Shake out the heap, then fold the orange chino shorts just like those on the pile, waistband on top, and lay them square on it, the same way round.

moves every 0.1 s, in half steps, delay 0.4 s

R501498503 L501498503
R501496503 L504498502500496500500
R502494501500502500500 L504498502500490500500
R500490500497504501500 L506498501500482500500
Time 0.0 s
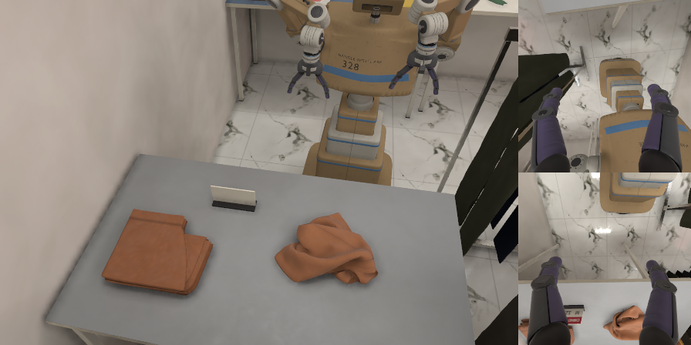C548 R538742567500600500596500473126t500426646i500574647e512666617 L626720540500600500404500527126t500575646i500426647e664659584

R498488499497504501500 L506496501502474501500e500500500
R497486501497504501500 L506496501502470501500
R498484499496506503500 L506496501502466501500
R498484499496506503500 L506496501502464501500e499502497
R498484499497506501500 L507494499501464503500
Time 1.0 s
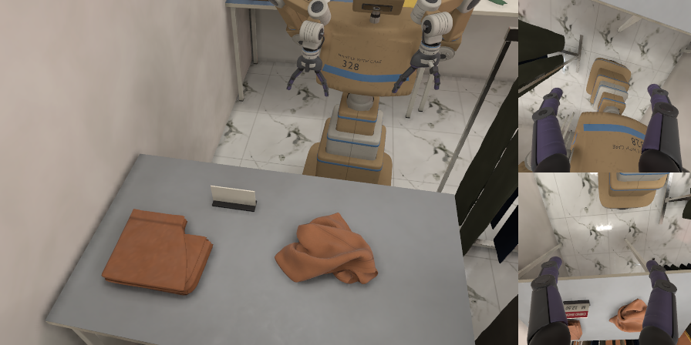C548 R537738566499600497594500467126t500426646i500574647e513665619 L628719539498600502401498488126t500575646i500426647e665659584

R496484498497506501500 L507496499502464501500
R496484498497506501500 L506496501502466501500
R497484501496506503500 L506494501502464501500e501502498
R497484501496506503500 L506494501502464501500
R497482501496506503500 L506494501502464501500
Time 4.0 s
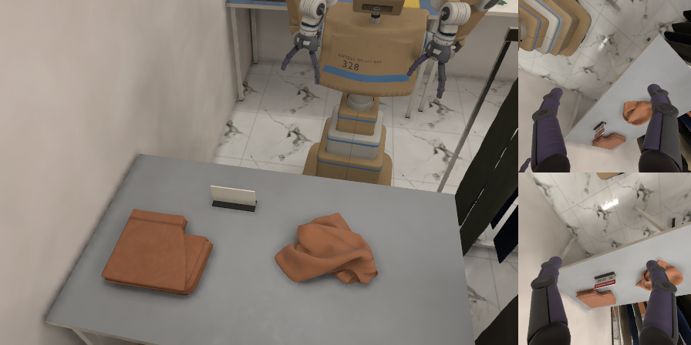C548 R529716562485597482578501437126t500426646i500574647e525657628 L633712536485598489545497411126t500575646i500426647e681658584

R493484501496508503500e520494508 L499490502499466506500e499500497
R494484499496508503500 L500492500499466506500e497498501
R494484499496506503500 L500494500498468504500e495496509
R496486500496504503500 L501492503498474504500
R495490502497504501500 L500492504498480504500
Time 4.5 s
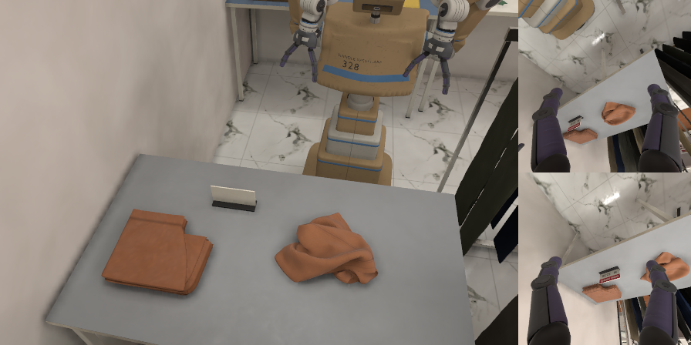C548 R527712561481596480573501432126t500426646i500574647e529656629 L633711536485597482571498429126t500575646i500426647e683658586

R496494503 L501496503499488502500
R499496502 L499498502500494500500
R501498503499500502500 L499498502
R501498503
hold
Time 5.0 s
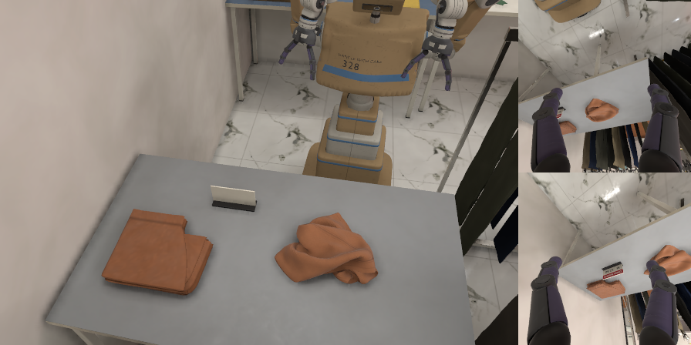C548 R525709560478595479570500429126t500426646i500574647e532655630 L633709536486596478585500448126t500575646i500426647e683657587

hold
hold
R500496504 L502496505
hold
L500496504
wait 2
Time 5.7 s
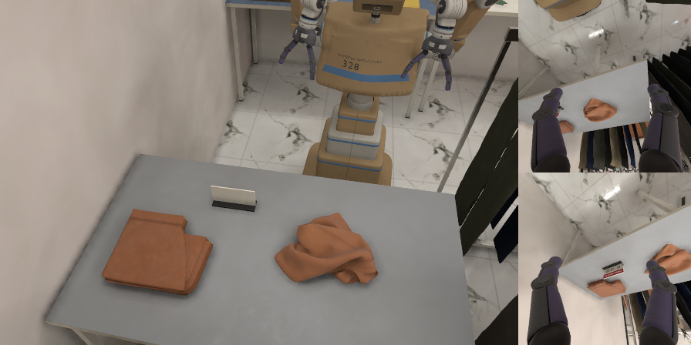C548 R525709560478595478570500429126t500426646i500574647e532655630 L633709536487597478586500449126t500575646i500426647e683657587

B501499500
B504495503
B511487508
B519477514
B526469519
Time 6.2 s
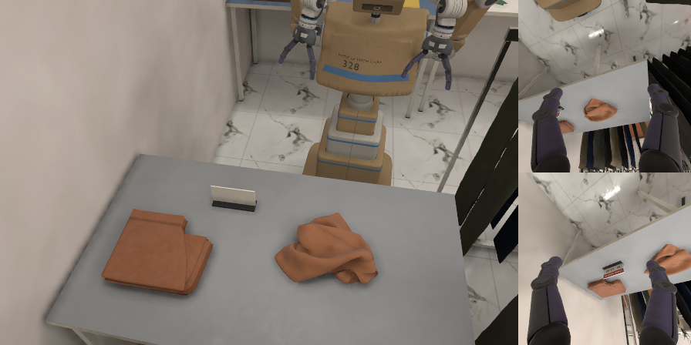C548 R525709561478595478570500429126t500426646i500574647e532655630 L633709536487597478586500449126t500575646i500426647e683657587

B532462524
B537456528
B542451531
B544449532
B545446533
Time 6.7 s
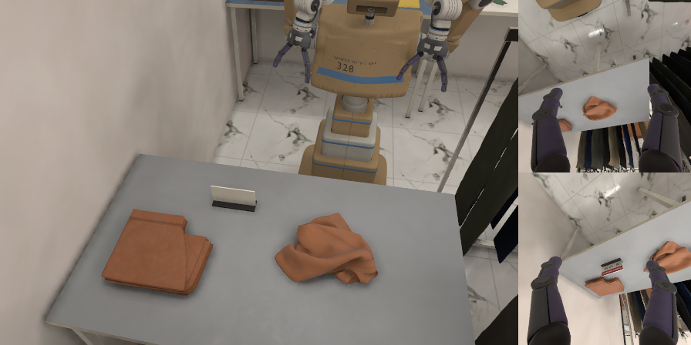C548 R518709553478595478572500431126t500426646i500574647e522655623 L627709532487597477588500452126t500575646i500426647e674657585

B545447532
B543449531
B540454529
B535458526
B530464522
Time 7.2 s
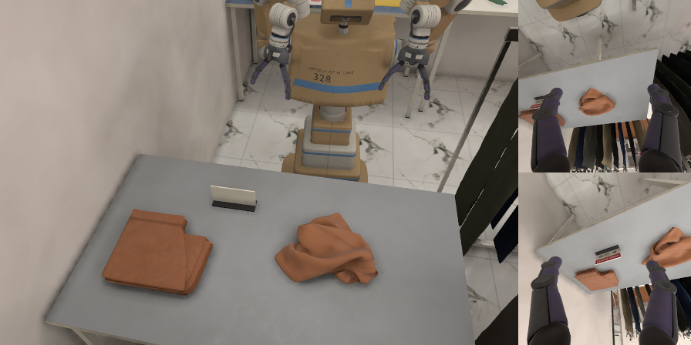C548 R499709529481595475580500439126t500426646i500574647e496655599 L609709520490597476593500462126t500575646i500426647e651657578

B523472517
B516482511
B508490506
hold
hold
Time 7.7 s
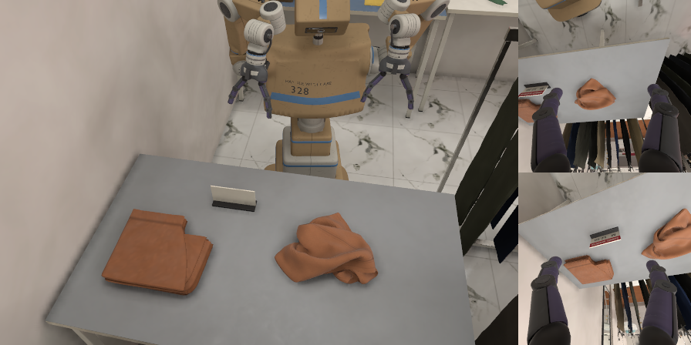C548 R483709505484595474585500448126t500426646i500574647e473655575 L593709507493597475596500471126t500575646i500426647e630657570

hold
hold
hold
B503498500
B509495500
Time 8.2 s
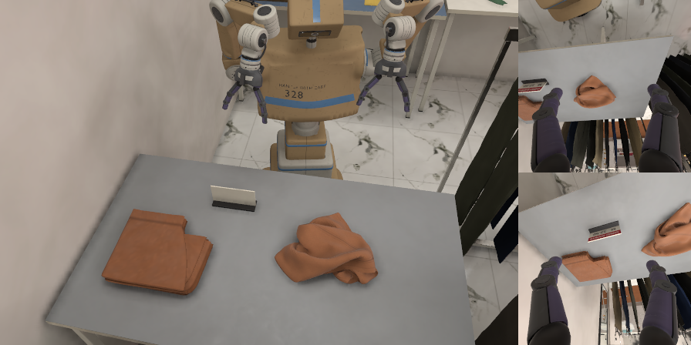C548 R481709501484595473586500449126t500426646i500574647e468655570 L591709505493597475596500474126t500575646i500426647e626657568

B518491500
R496500498 L496498498 B526486500
B534482500
B539479500
B544477500
